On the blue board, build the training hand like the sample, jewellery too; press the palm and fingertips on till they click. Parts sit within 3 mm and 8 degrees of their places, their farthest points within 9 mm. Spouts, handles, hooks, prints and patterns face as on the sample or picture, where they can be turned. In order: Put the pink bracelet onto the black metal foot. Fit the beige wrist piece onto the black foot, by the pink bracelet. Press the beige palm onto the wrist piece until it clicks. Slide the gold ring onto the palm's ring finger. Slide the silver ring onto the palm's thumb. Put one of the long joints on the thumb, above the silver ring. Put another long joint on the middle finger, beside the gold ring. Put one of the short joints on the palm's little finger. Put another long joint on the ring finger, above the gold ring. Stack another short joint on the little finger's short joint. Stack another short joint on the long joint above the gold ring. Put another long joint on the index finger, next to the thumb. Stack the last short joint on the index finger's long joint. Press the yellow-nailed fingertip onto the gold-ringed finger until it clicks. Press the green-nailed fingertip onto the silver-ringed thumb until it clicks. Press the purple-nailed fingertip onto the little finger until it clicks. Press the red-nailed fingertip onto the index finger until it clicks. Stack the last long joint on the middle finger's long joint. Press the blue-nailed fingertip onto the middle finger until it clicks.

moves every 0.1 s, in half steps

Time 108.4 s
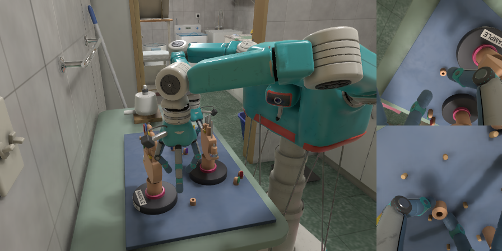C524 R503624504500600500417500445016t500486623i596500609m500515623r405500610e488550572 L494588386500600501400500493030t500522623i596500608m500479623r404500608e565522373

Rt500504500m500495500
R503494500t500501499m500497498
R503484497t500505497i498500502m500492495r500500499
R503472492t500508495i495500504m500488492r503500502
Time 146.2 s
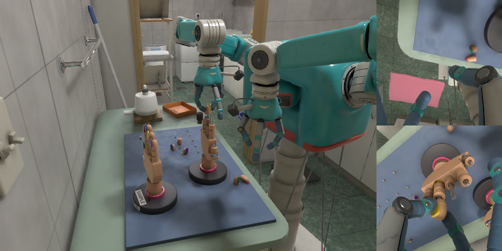C524 R514570441499600499408499460012t500487622i576500621m500513622r419500620e498522511 L545580402500600501405500532035t500524623i596500609m500476623r408500613e599510357

R501514501500502500500
R503510500
R503514500
R500516500
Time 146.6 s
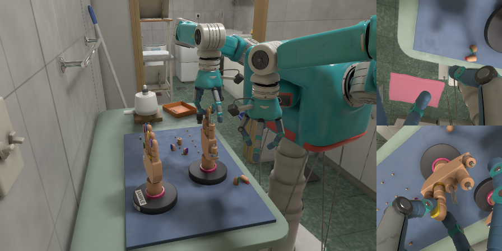C524 R514573441499600499408499461011t500487622i576500621m500512622r419500620e497523511 L545580402500600501405500532035t500524623i596500609m500476623r408500613e599510357

R500516500
R501518501m500475484
hold
hold
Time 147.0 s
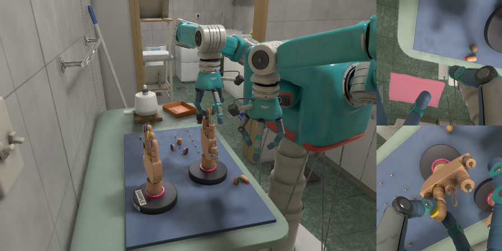C524 R514573440499600499408498461011t500487622i576500621m500512621r419500620e497523511 L545580402500600501405500532035t500524623i596500609m500476623r408500613e599510357

R499518501
R499522501
R500526503
R500526503
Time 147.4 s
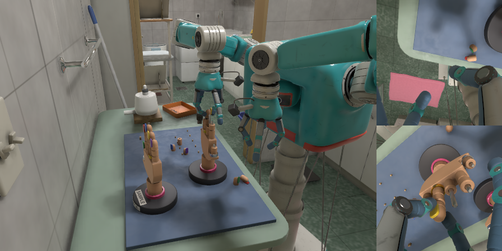C524 R514574440499600499408498461011t500487622i576500621m500511621r419500620e497524511 L545580402500600501405500532035t500524623i596500609m500476623r408500613e599510357

R500522503
hold
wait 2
R501510501
R501504501
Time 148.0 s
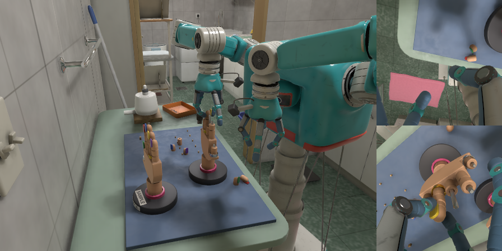C524 R514575441499600499408499461011t500487622i576500622m500511621r419500620e497524511 L545580402500600501405500532035t500524623i596500609m500476623r408500613e599510357

R501498501
R501492501m500475483
R501492501
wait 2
Rt500510495m500486492r498500499
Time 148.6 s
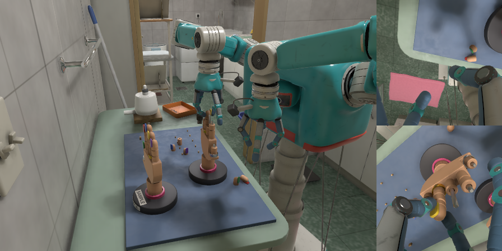C524 R514574441499600500408499461012t500486622i576500622m500512622r419500620e497524511 L545580402500600501405500532035t500524623i596500609m500476623r408500613e599510357

Rt500500499m500499500r499500500
Rt500499500m500501500
Rt500498500m500502500
Rt500497499m500503499r501500500
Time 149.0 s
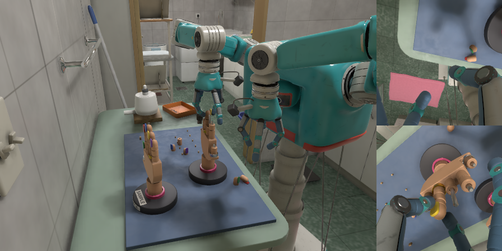C524 R514574441499600499408499461017t500484623i576500622m500514622r419500620e497524511 L545580402500600501405500532035t500524623i596500609m500476623r408500613e599510357

Rt500495500i506500497m500506500r496500497
Ri513500493m500506500r490500493
Ri514500492m500505501r489500492
Ri513500491m500503501r490500492
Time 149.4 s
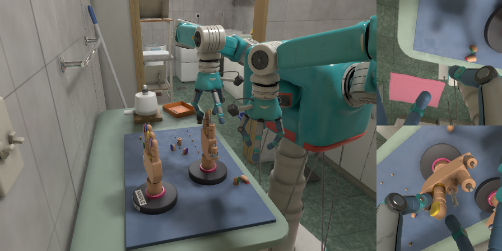C524 R514574441499600499408499461027t500479623i588500615m500520622r410500614e497524511 L545580402500600501405500532035t500524623i596500609m500476623r408500613e599510357

Rt500499500i509500493r493500494
Ri506500495r495500496
Rm500501500
Ri502500498
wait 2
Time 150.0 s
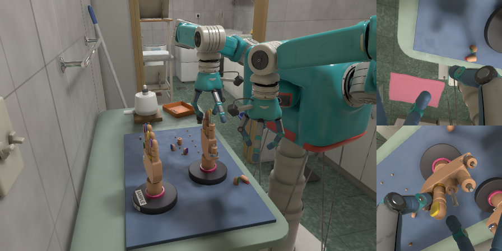C524 R514574441499600499408499461029t500479623i596500609m500521623r404500609e497524511 L545580402500600501405500532035t500524623i596500609m500476623r408500613e599510357

R501484501
R500470503500496500500
R497456508500488500500
R492448515500480500500
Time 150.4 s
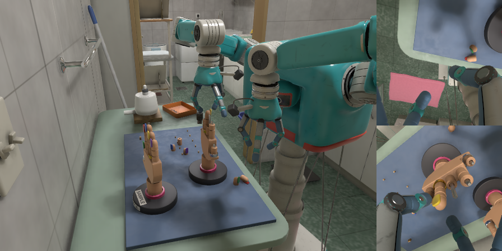C524 R514568441499600500410499457030t500479623i596500608m500522623r404500609e498521512 L545580402500600501405500532035t500524623i596500609m500476623r408500613e599510357

R489466521500472500500
R487490524500466500500 L500498503
R485510525500464500500 L498502510
R485520525501464501500 L492506521
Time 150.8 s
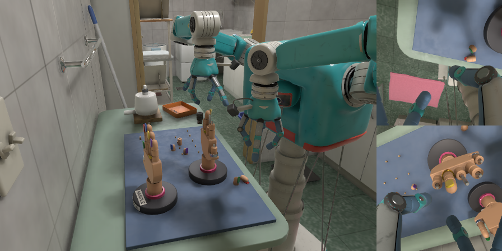C524 R510565446499600499422499437030t500479623i596500608m500522623r404500609e495522517 L545580402500600501405500532035t500524623i596500609m500476623r408500613e598510357

R486526526503464500500 L485512542e457492521
R486530526501464499500 L478522559e438492534
R486536526500464500500e484522526 L474536569
R485538525500464500500e484524529 L474550569499500501500
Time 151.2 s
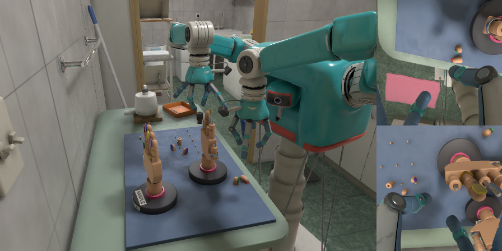C524 R507573452500600500443500418030t500479623i596500608m500522623r404500609e491527522 L540586414501600500405500532035t500524623i596500609m500476623r408500613e586509363

R485540525500466500500e484526529 L481566556
R485542525500466500500 L487578539
R487544524500464500500 L494580522
R487544524500464500500 L498574510
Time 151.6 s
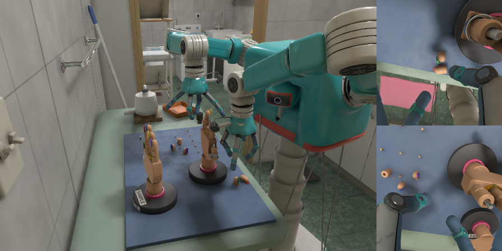C524 R504583457500600500467500406030t500479623i596500608m500522623r404500609e488533528 L537602423500600500405500532035t500524623i596500609m500476623r408500613e572516370

R486544526500464500500 L501552504
R486546526500464500500 L501530501
R486546526500464500500 L501512501
R487546524500466500500
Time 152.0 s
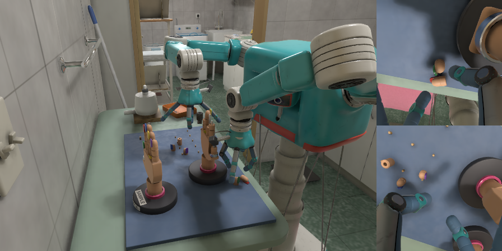C524 R500593463500600500494500400030t500479623i596500608m500522623r404500609e486540534 L537611424500600500405500532035t500524623i596500609m500476623r408500613e568521370

R485548525501466501500
R485548525501464501500
R488546522500466500500
R489546521500472500500
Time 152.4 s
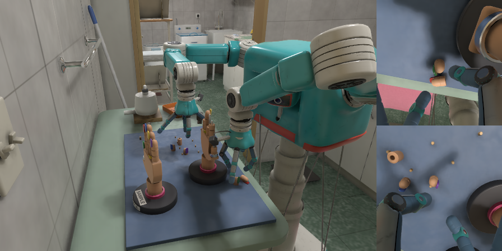C524 R497604468500600500521500402030t500479623i596500608m500522623r404500609e485546539 L537611424500600500405500532035t500524623i596500609m500476623r408500613e568521370

R492536515500480500500
R497524508500488500500
R498512504500494500500
Re500496500
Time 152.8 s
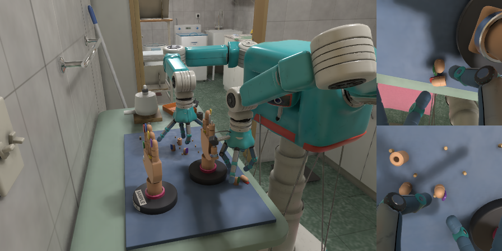C524 R496611470500600500531500405030t500479623i596500608m500522623r404500609e484550541 L537611424500600500405500532035t500524623i596500609m500476623r408500613e568521370

hold
hold
L501510499t500497500m500502500r495500496
L501524499t500495498i499500501m500507497r496500496
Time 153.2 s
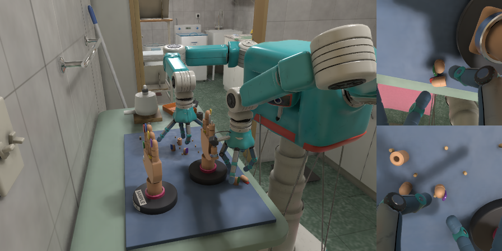C524 R495611470500600500531500405030t500479623i596500608m500522623r404500609e484549541 L537612424500600500405500532034t500524623i596500609m500476623r408500612e568521370

L500536500t500498500i501500500m500502500r496500496
L500540500t500495499i499500501m500507498r498500498
L503536500t500499501i500500499m500500501r497500497
L503526500t500497501m500502501
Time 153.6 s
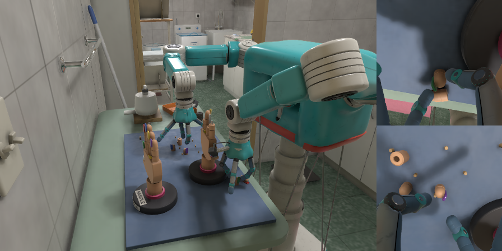C524 R495611470500600500531500405030t500479623i596500608m500522623r404500609e484549541 L537620424500600500405500532024t500519622i595500610m500482622r407500612e565527370

L501512501t500497501m500502502
L501502501t500496500m500503501
Lt500495500i503500497m500505500
Lt500495500m500506500
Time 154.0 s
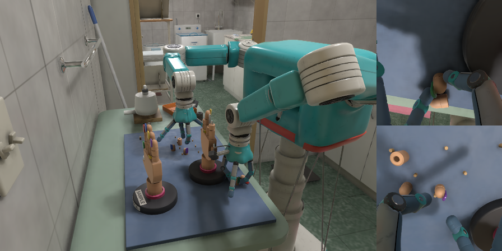C524 R495611470500600500531500405030t500479623i596500608m500522623r404500609e484549541 L537622424500600500405500532018t500515623i593500611m500484623r407500612e565528371

Lt500495500m500506500
Lt500495497i503500497m500508496r497500497
Lt500489493i501500499m500517489r499500499
Lt500484489i498500501m500525483r502500501
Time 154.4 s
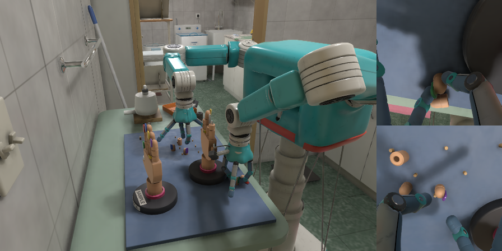C524 R495611470500600500531500405030t500479623i596500608m500522623r404500609e484549541 L537622424500600500405500532013t500513623i592500612m500486623r408500612e565528371

Rt500497500m500503500 L501496501t500482489i496500503m500525483r504500503
L501484501t500482489i496500503r504500503e504486499
L501468501i498500502m500525483r502500502e508476500
L503446500500496500500t500482489i499500501m500526483r501500501e517464498
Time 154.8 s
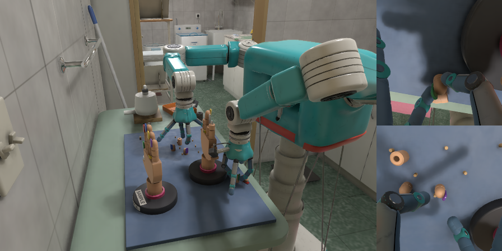C524 R495611470500600500531500405035t500476623i596500608m500524623r404500609e484549541 L537619424500600500405500532012t500512622i585500617m500487622r415500617e566526371

L501424499500494500500t500481488m500526482e526454495
L500404500500488500500e533446494
L501396501500480500500e535442500
L500394503500472500500
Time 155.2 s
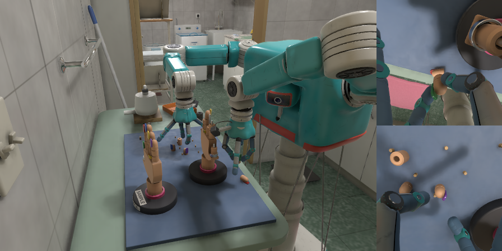C524 R495611470500600500531500405035t500476623i596500608m500524623r404500609e484549541 L536600424500600500403500523012t500512622i585500617m500487622r415500617e573514370

L499398501500466500500
L497410500501462499500
L494420500501462499500
L490426501500462500500
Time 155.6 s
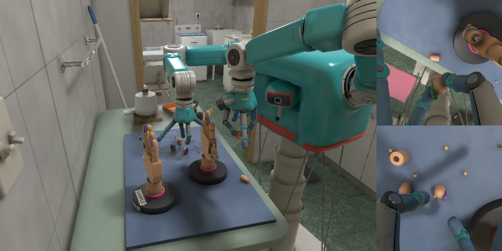C524 R495611470500600500531500405035t500476623i596500608m500524623r404500609e484549541 L535580423500600501400500495012t500512622i585500617m500487622r415500617e580505370

L487430501500464500500
L482430501500464500500
L475432499500462500500e506470524
L456438500499462499500
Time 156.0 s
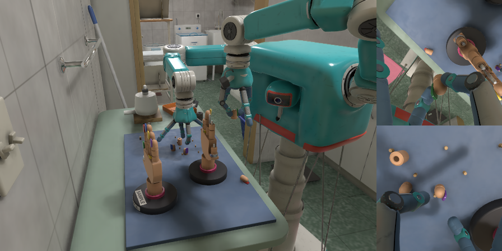C524 R495611470500600500531500405035t500476623i596500608m500524623r404500609e484549541 L531565423500600501405501467012t500512622i585500617m500487622r415500617e582498374

L442454500499466499500
L446510498500480500500
L461568496499492501500
L477592496
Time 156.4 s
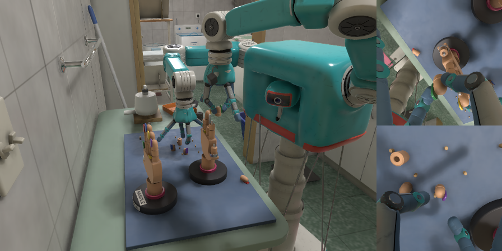C524 R495611470500600500531500405035t500476623i596500608m500524623r404500609e484549541 L520567423501600500412501452012t500512622i585500617m500487622r415500617e575500379

L493588501
L501564501501500501500
L503538500
L503516500
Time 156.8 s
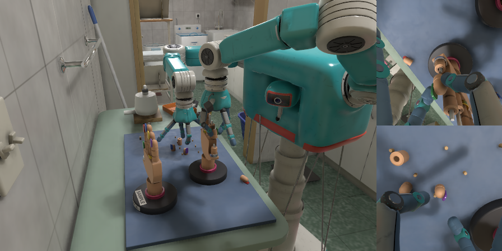C524 R495611470500600500531500405035t500476623i596500608m500524623r404500609e484549541 L519582423501600501412501452012t500512622i585500617m500487622r415500617e571506378

L501504501
hold
hold
L501506501499496501500
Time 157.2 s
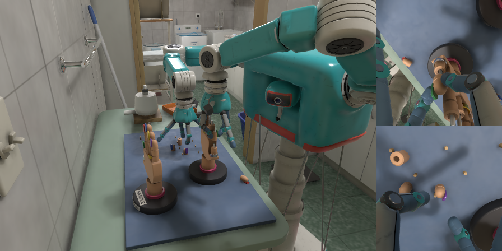C524 R495611470500600500531500405035t500476623i596500608m500524623r404500609e484549541 L519583423500600501412501452012t500512622i585500617m500487622r415500617e570507378

L501516504
L504520504499498501500
L503516503e496500504
L501514501
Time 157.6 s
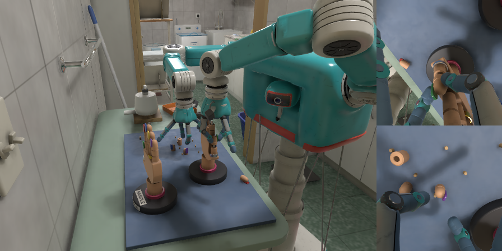C524 R495611470500600500531500405035t500476623i596500608m500524623r404500609e484549541 L519587423499600500414499450012t500512622i585500617m500487622r415500617e569507378

L501514501
L503516500
L501516499
hold
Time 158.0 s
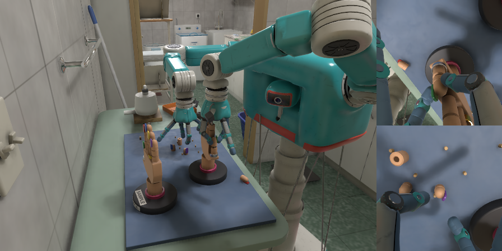C524 R496611470500600500531500405035t500476623i596500608m500524623r404500609e484549541 L518589424499600500414499450011t500512622i585500617m500487622r415500617e569508379

hold
L503516500
L503520500
L501520499
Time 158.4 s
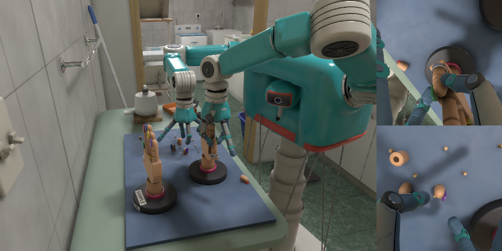C524 R496611470500600500531500405035t500476623i596500608m500524623r404500609e484549541 L518590423499600500414499450011t500511622i585500617m500487622r415500617e568508379

L503518500
hold
R500498500
hold
hold
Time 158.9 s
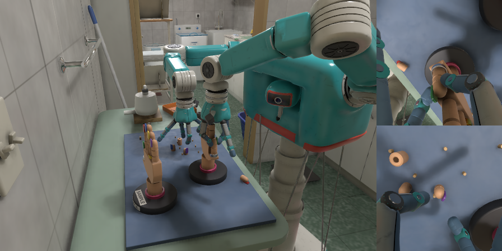C524 R496611470500600500531500405035t500476623i596500608m500524623r404500609e484549541 L518590423498600500414499450011t500511622i585500617m500487622r415500617e568508379

L503514500501502499500
L501510499501508499500
L503504497499516499500
L502496496499520499500
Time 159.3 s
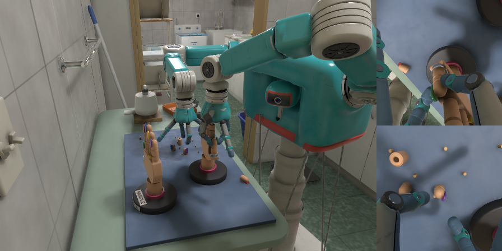C524 R496611470500600500531500405035t500476623i596500608m500524623r404500609e484549541 L518590423499600500410499457011t500511622i585500617m500487622r415500617e569509378

L502494496499516499500
L503492494500512500500
Lt500484490i499500500r501500501
hold
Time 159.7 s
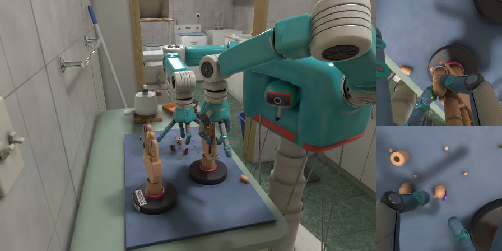C524 R495611470500600500531500405035t500476623i596500608m500524623r404500609e484549541 L518590423500600500408500462011t500510622i584500618m500486623r415500617e569509377

Lm500529481
hold
Lt500488493i503500498m500523487r499500500
Lt500496498i502500499m500508496r501500500
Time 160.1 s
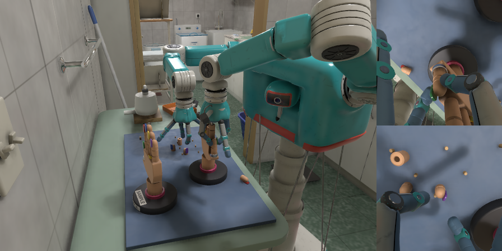C524 R495611470500600500531500405035t500476623i596500608m500524623r404500609e484549541 L518590423500600500408500462012t500511622i581500620m500485623r414500617e569509377

Lt500501500i501500499m500499500r501500500
Lt500502500m500498500r499500500
Lt500503500m500498500r500500501
L504496502t500504500m500497499r499500499
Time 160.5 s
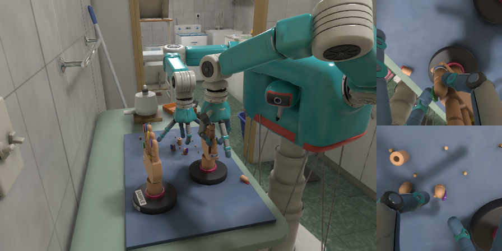C524 R495611470500600500531500405035t500476623i596500608m500524623r404500609e484549541 L518589422499600500407499462017t500513622i581500620m500482623r415500618e569509377

Lt500507501i508500495m500495500r495500496
Lt500507501i510500493m500496500r490500492
Li510500493r488500491
Li508500494
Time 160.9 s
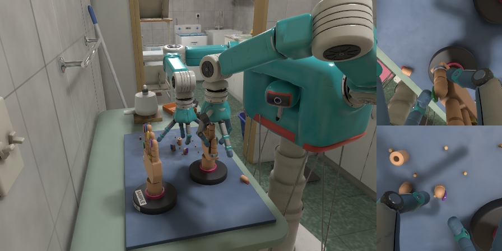C524 R495611470500600500531500405035t500476623i596500608m500524623r404500609e484549541 L518589422499600500407499462029t500521623i591500613m500478623r410500614e569509377

Lt500501500i506500495r491500492
Lr492500493
Li502500498r493500493
Li502500498r491500490
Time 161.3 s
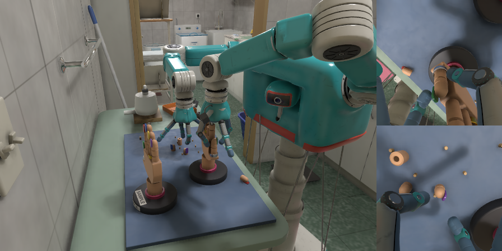C524 R496611470500600500531500405035t500476623i596500608m500524623r404500609e484549541 L518589422499600500407499462029t500521623i594500610m500478623r405500610e569509377

hold
Lt500496500m500504500r496500496
Lt500495500m500505500r499500499
Lm500505500
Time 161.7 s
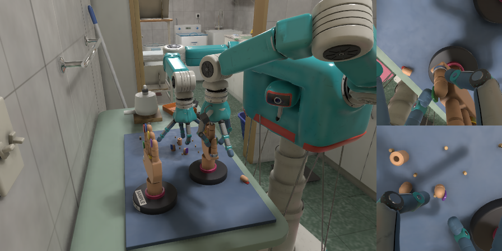C524 R495611470500600500531500405035t500476623i596500608m500524623r404500609e484549541 L518589422499600500407499462022t500517623i594500611m500481623r404500609e569509377

Lt500495500m500505500r500500499
Lt500495500m500505500r499500499
Lt500495500m500501500
Lt500495500
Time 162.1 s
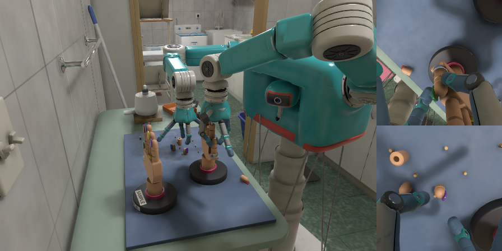C524 R496611470500600500531500405035t500476623i596500608m500524623r404500609e484549541 L518589422499600500407499462015t500512623i594500611m500483624r406500610e569509377

Lt500495500
Lt500499500m500503499
Lt500493495i501500499m500514493r499500499
Lt500486491i499500501m500524486r502500501
Lt500481487i496500503m500529480r504500504
